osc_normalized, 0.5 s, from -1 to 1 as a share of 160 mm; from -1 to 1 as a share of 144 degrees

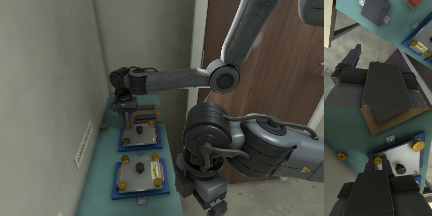R 396 -503 50, 0 0 -100, -83 55 0, 25. L 390 -42 129, 0 0 -100, 0 -100 0, 94. Base. Camera 557 123 517, -40 -75 -53, -88 47 -1

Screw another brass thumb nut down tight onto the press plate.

[0.001, 0.000, -0.002, 0.000, 0.000, -0.416, 1.00, 0.000, 0.000, 0.000, 0.000, 0.000, 0.000, -1.00, 0.000, 0.000, 0.000]
